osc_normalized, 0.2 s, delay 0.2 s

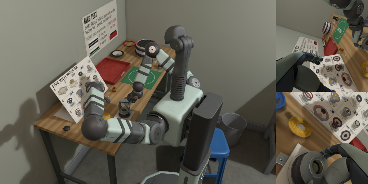R 444 -72 53, 0 3 -100, 100 -8 -1, 67, tips 13 0 105, 20 80 106, 5 79 105, -9 37 46. L 461 132 308, 40 -9 -91, -35 91 -24, 81, tips 13 11 103, 20 -88 104, 6 -90 105, -8 -34 55. Base. Camera -292 818 1089, 46 -65 -61, -81 -58 1

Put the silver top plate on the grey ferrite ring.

[0.004, 0.000, -0.016, 0.000, 0.000, 0.000, -0.30, 0.000, 0.000, 0.000, 0.000, 0.000, 0.000, 0.000, 0.000, 0.000, 0.000, 0.000, 0.000, 0.000, 0.002, 0.000, 0.000, 0.000, 0.000, -1.00, 0.000, 0.000, 0.000, 0.000, 0.000, 0.000, 0.000, 0.000, 0.000, 0.000, 0.000, 0.000, 0.000, 0.000, 0.000]
